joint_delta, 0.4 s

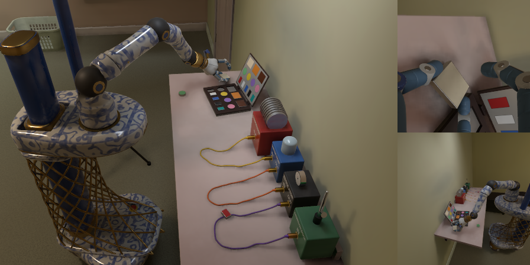R joints -52 68 13 74 58 -32 10, 520 587 50, 70 43 -57, 70 -58 42, 56, tips 0 -38 147, 29 17 146, -32 19 147. Torso joints 588. Base. Camera 573 -1028 1002, -9 76 -65, 99 12 0

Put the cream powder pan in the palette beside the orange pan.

R545447494521747511288499t500501500i502501500m501498500 B500500500
